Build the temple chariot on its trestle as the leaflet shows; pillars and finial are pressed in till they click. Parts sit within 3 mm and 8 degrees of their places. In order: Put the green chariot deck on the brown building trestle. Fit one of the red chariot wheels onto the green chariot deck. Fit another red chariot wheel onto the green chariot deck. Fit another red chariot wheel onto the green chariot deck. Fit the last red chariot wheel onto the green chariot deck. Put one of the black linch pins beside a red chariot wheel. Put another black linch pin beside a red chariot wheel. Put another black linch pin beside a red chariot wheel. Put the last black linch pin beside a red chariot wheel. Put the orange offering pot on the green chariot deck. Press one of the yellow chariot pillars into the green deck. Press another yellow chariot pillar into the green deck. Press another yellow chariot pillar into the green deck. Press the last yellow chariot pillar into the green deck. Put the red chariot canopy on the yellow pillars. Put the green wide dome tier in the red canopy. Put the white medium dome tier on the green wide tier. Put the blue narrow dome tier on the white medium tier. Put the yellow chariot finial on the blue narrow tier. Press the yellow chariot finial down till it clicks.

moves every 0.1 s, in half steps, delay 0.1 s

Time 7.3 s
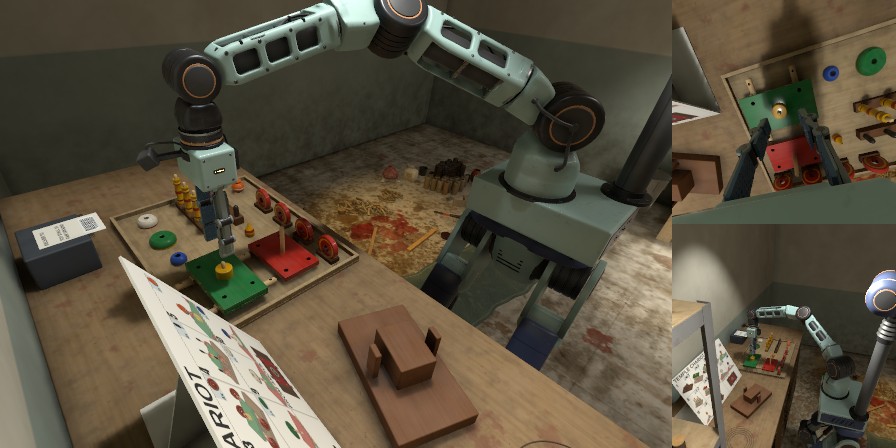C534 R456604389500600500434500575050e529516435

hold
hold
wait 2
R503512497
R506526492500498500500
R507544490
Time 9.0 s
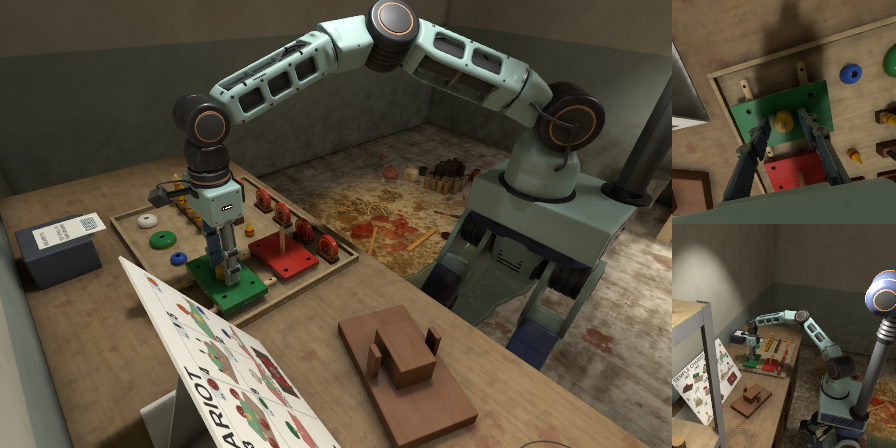C534 R457619387500600500432500574044e527523435

hold
hold
hold
hold
hold
R500482500
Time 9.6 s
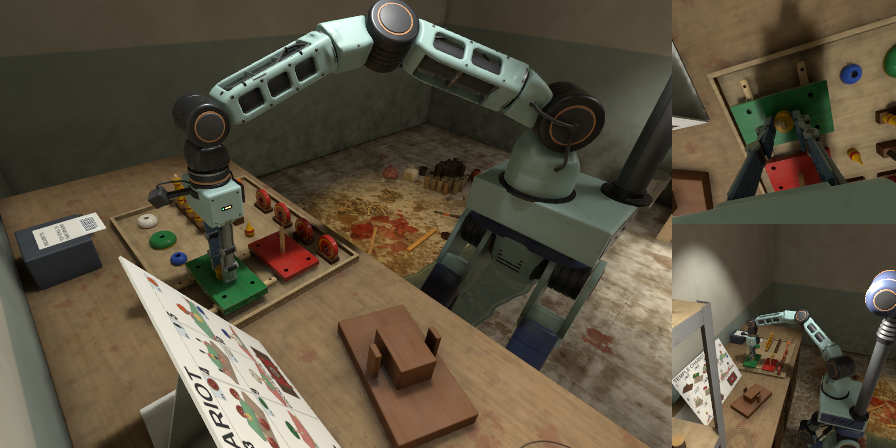C534 R457619387500600500432500574031e527523435

R502460501
R502428501
R503406499
R510394493
R524398487
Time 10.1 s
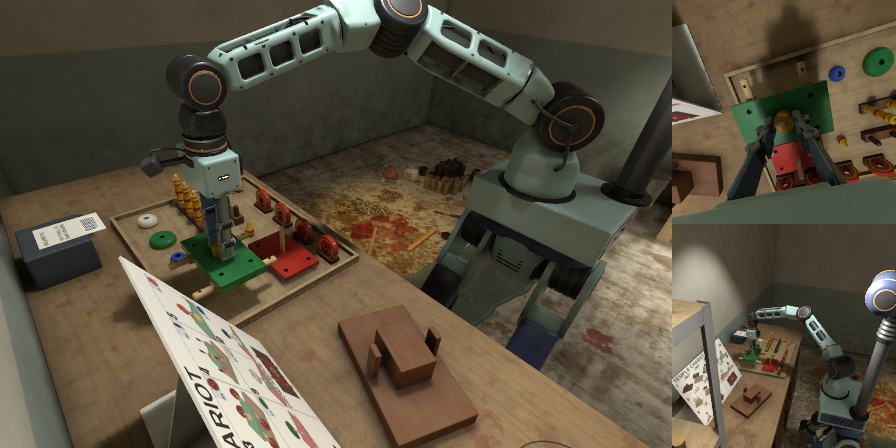C534 R458603387500600500433500574031e530516435

R548422471500504500500
R569448459500508500500e539436502
R584474450500512500500e539438500
R589496448499514497500e534450498
R592508447499514497500
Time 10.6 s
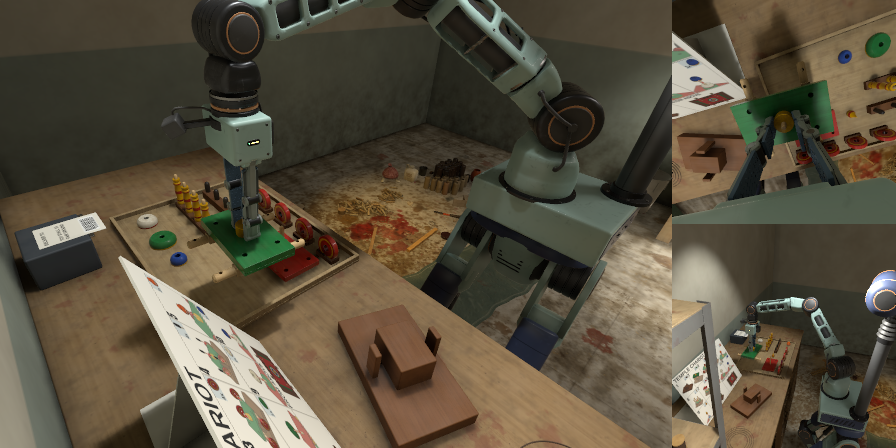C534 R477588376499600500439500579031e540498436

R593512445499512497500
R592512447501512498500
R590512446501512498500
R590512446498512499500
R589514448498512499500e526470472
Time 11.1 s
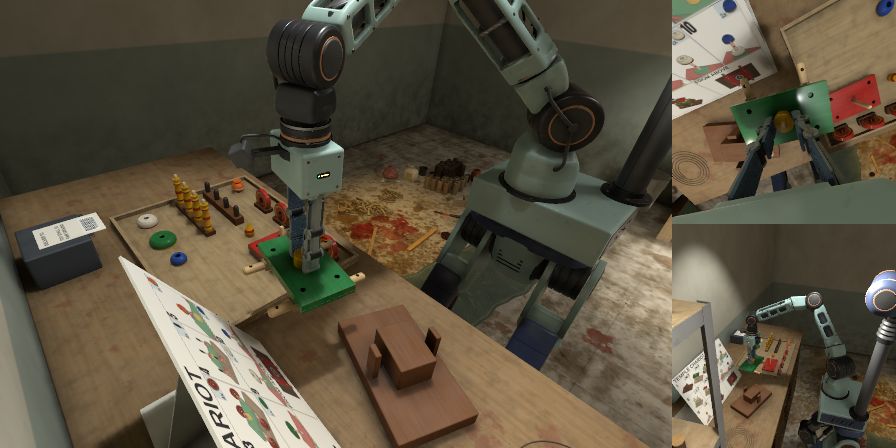C534 R499591364500600500448499585031e546490433

R592514447499512497500e526472466
R593512445501512498500e523478464
R592512447501512498500e520482465
R588514450498512499500e519484463
R581518453498512499500
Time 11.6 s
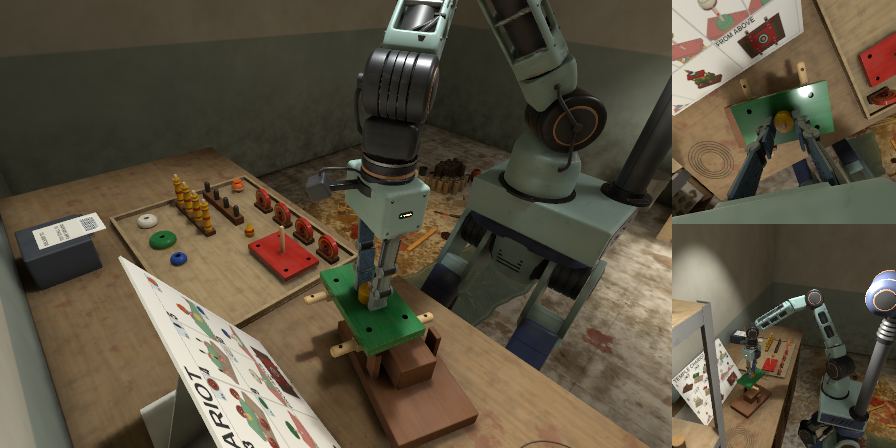C534 R527595349500600500460500592031e554482422

R568520461500508500500
R545524474499504497500
R518522489e485514493
R503514499e486512502
R499502502500500500500e495504502
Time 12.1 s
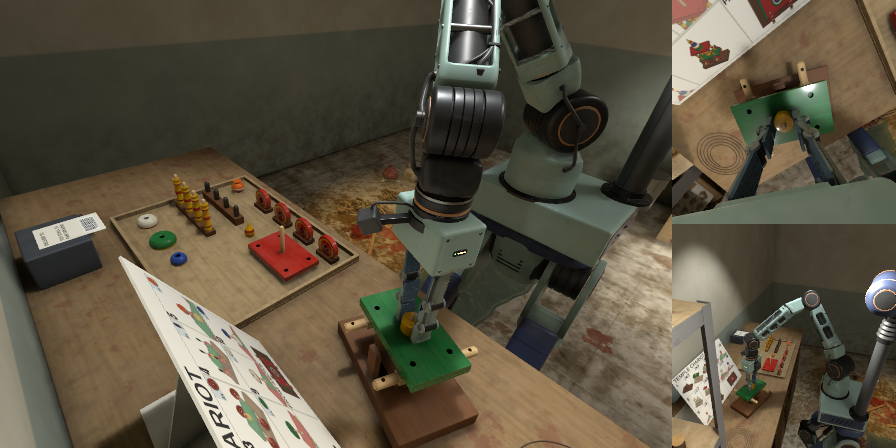C534 R537601344501600500464500593031e554483417

R500498500
hold
hold
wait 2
R499500502
R500504504499502502500
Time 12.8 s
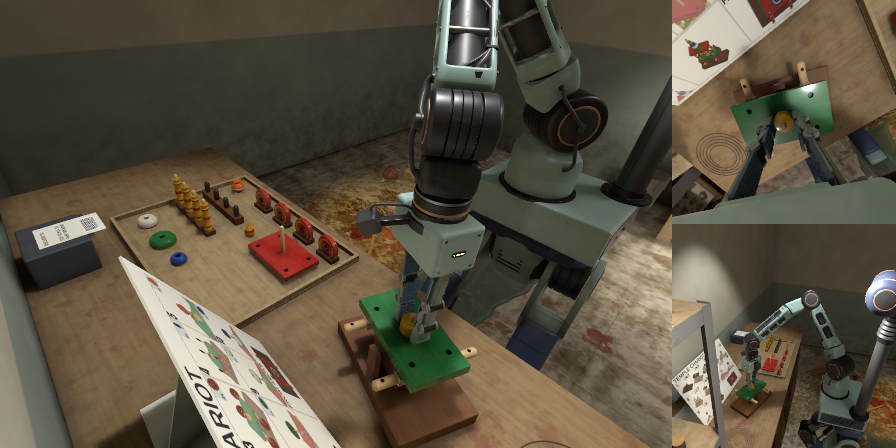C534 R537601344500600500463500593031e554483417

R502506505
R501508503
R500508500
R500508500e491508500
R500508500e488512503
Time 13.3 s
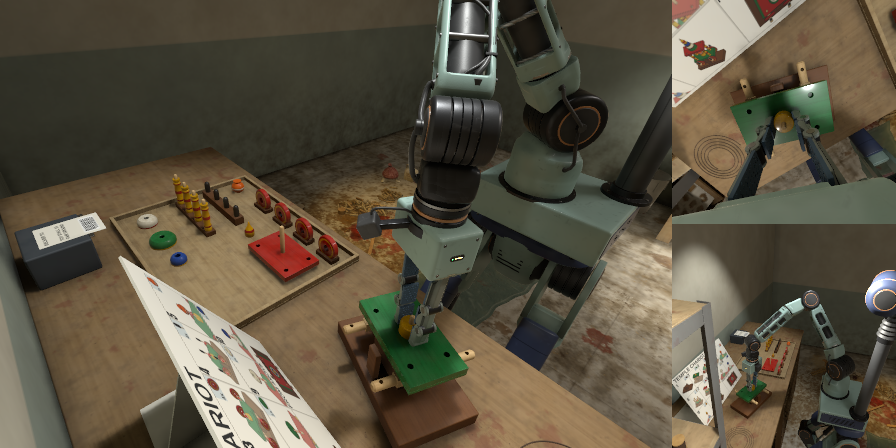C534 R537604345500600500464500593031e553484417

R500508500e486512507
R500508500e489510504
R500508500e493506501
R500508500e496504498
R500510500e497504497
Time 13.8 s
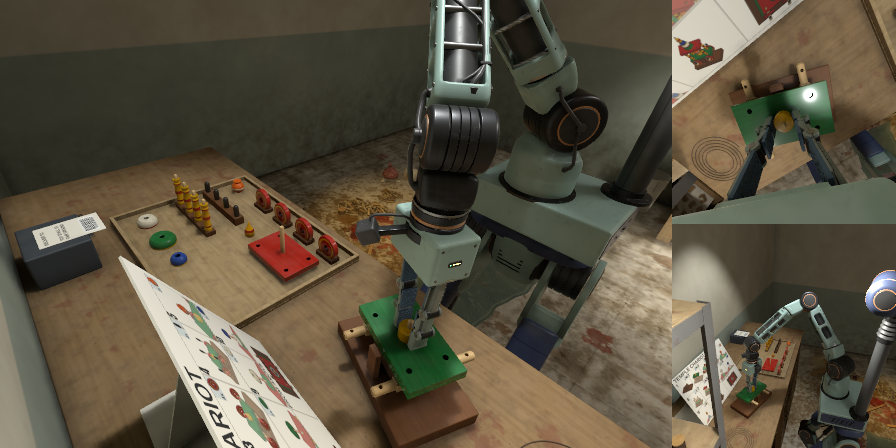C534 R537605345500600500464500593031e550486417

R500498500500500500500
hold
R502498501499500502500
hold
hold
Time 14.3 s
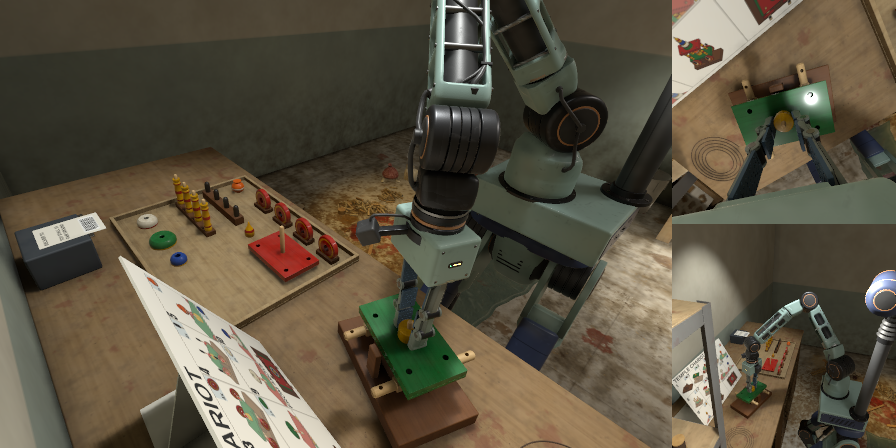C534 R537605345500600500464500593031e551486417

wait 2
R500502500
R499506502499502502500
R499508502
R500510500
R500510500
R500500500500500500500
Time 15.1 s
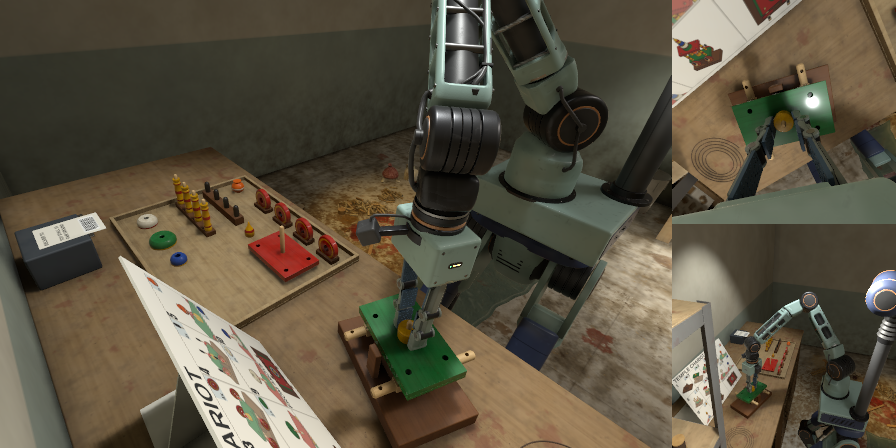C534 R537605345499600500465500594031e550486417

hold
hold
hold
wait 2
R500490500497500501500
R502482501
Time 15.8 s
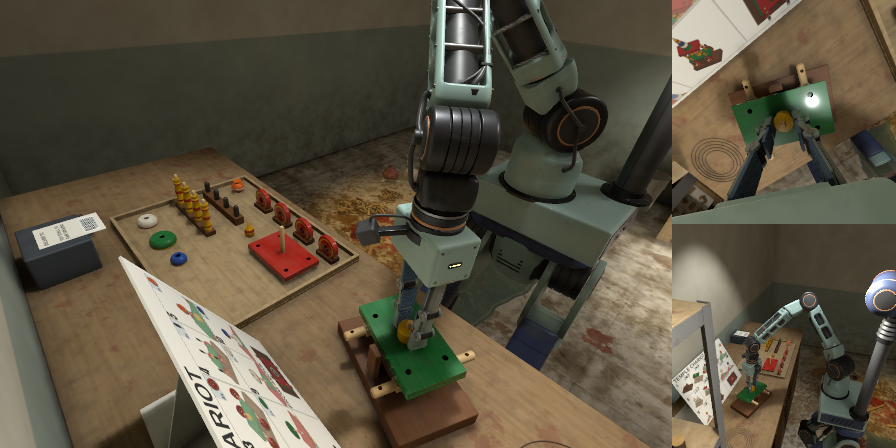C534 R537605345500600500465500594031e551486417

R501478503
R500480500
R498488499
hold
R500498500
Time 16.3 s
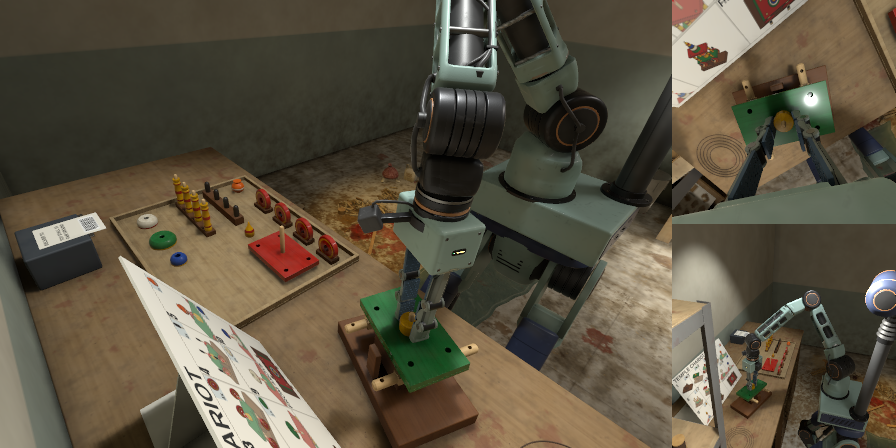C534 R537601345499600499465501594031e553484419

hold
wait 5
R502500501500500504500
R504504500498498514500
R505508498495498515500
R504508500
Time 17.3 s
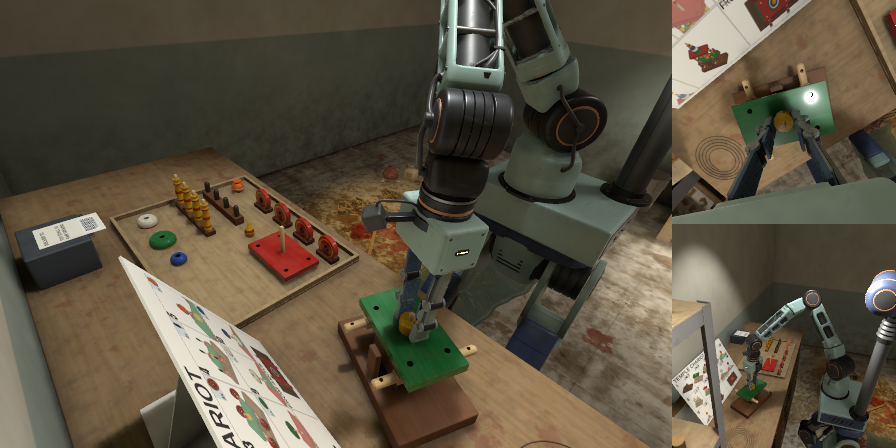C534 R538602345493600498464499593031e556481418

R499510502
R499514502500500500500
R500498500
R499498502
hold
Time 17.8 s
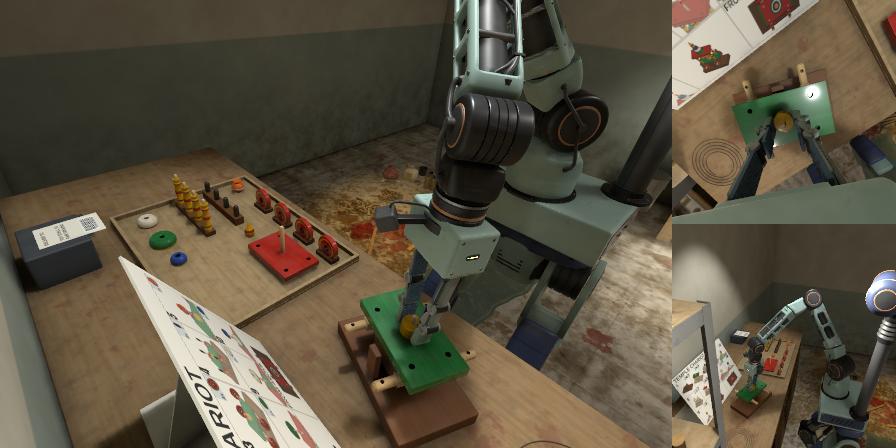C534 R538602344491600498464498593031e556481417

hold
hold
hold
R500492500
R500488500
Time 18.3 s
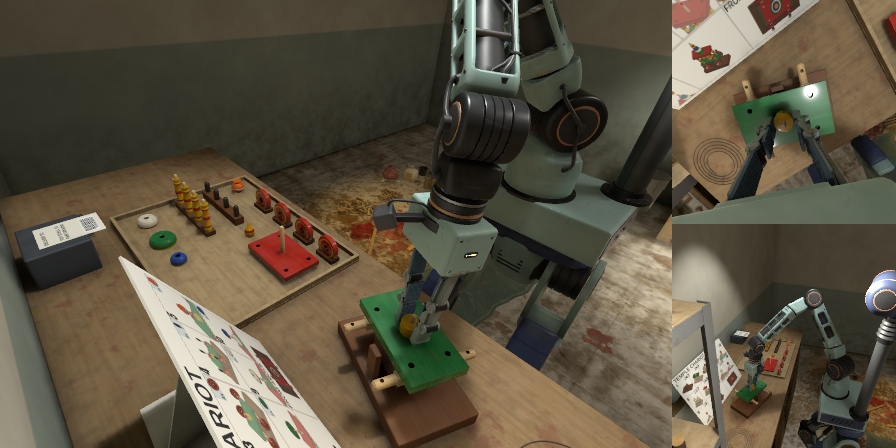C534 R538602345491600497464500593031e557481418

hold
R500496500
hold
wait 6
R499500502
R495504502
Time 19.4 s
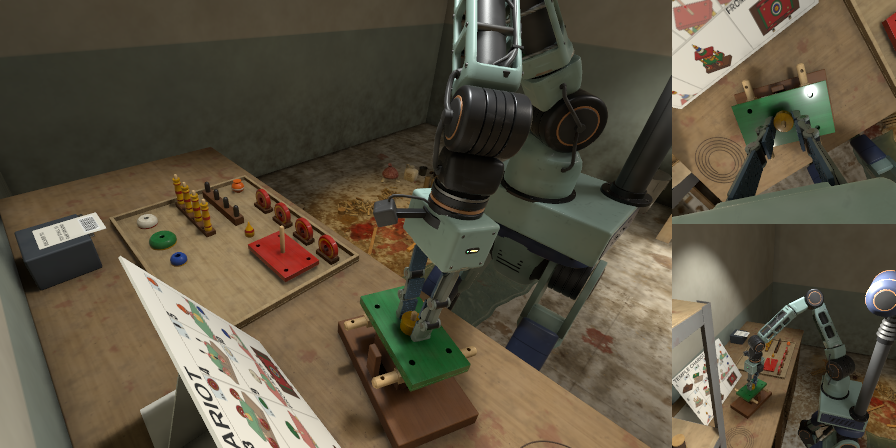C534 R538601345491600497464499593031e557480418

R494506504498500499500
R497508503
R499508502
R501510498
R501512498
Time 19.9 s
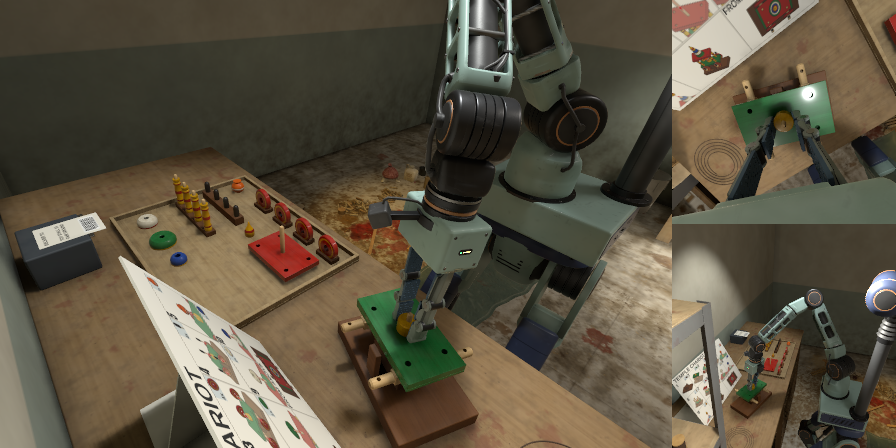C534 R537602345492600496464501593031e556481419

R500500500
R501498498
hold
hold
hold
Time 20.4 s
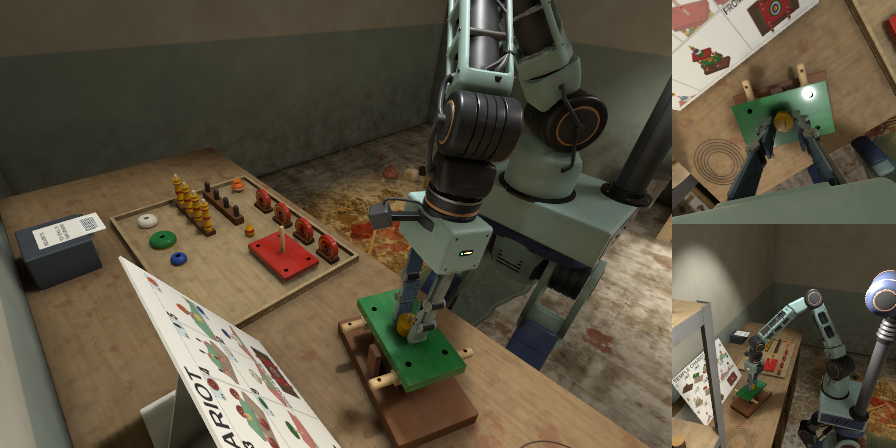C534 R537602345492600496464500593031e556481419

hold
R502494501
R502490501
R500490500
hold
hold
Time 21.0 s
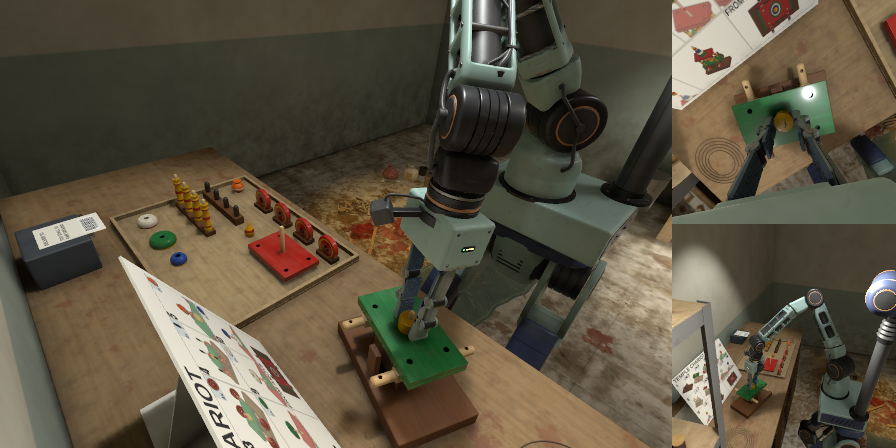C534 R537601345492600496464500593031e557481419

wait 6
R502500501
R503500499
R503500499
R503502499
R500504500
R500506500
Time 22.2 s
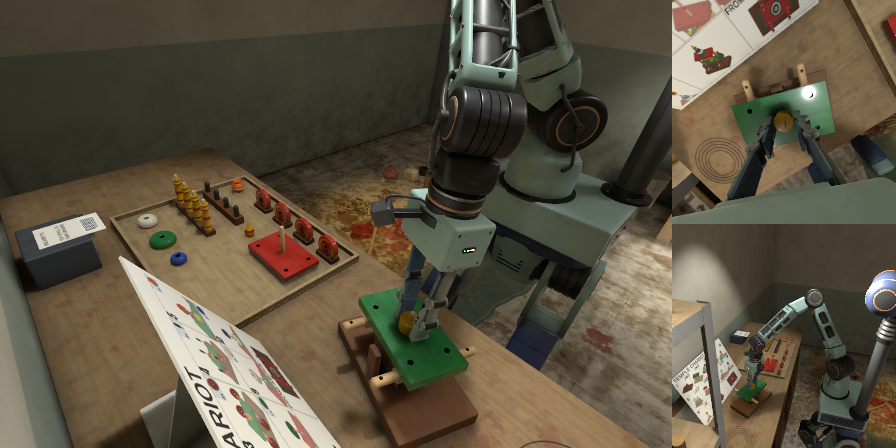C534 R538601345492600496464500593031e557481419

R500508500
R500510500
R500510500
R500510500
R500510500
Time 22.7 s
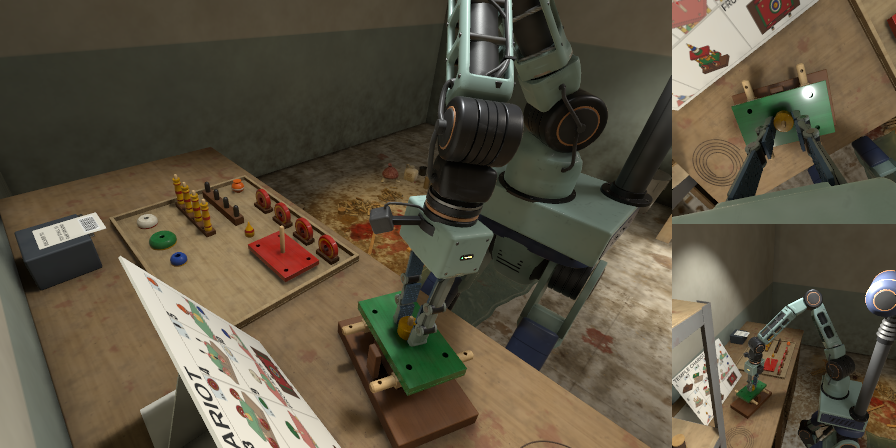C534 R537604345492600496464500593031e555482418

R500510500
R500506500
hold
hold
R500502500
R500504500
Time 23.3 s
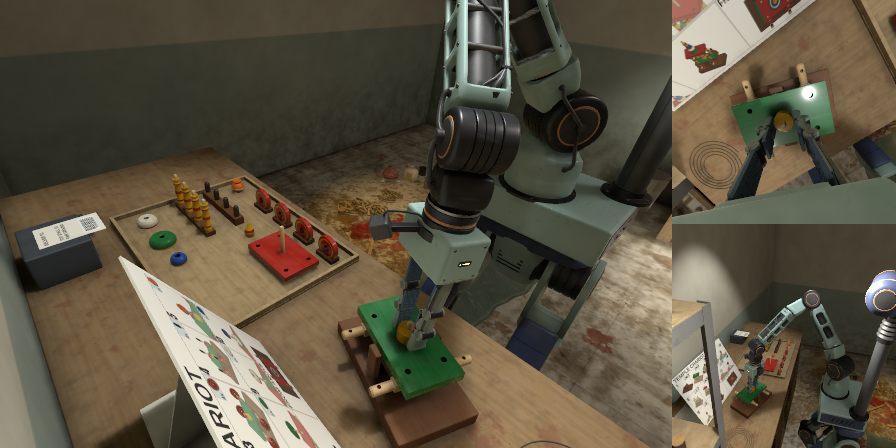C534 R537606345492600497464500593031e554483417

R500506500
R500498500
hold
hold
hold
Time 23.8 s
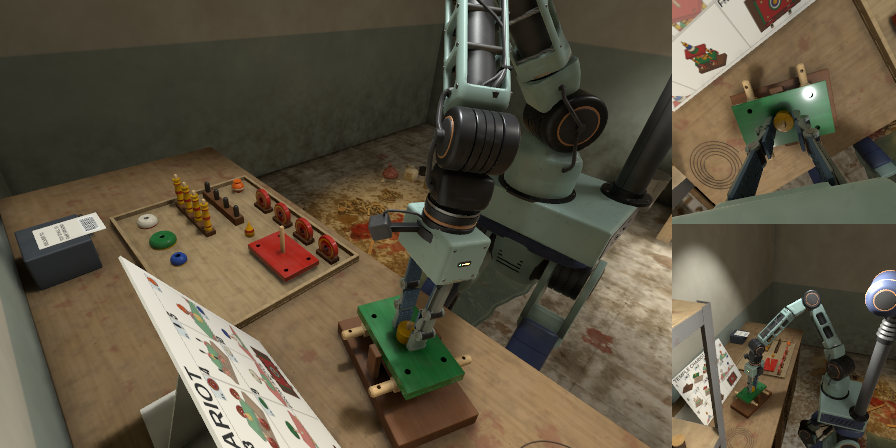C534 R537606345492600496464500593031e554483417

hold
hold
R500500500500500500515
hold
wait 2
R500496500
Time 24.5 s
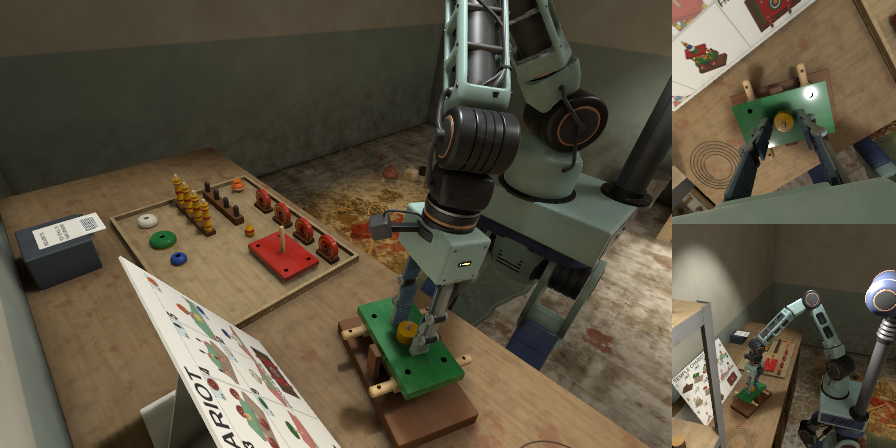C534 R537606345492600496464500593046e554483417

R502480501
R499460506
R489448528501496498500
R479454552503492499524
R467478577503488497500
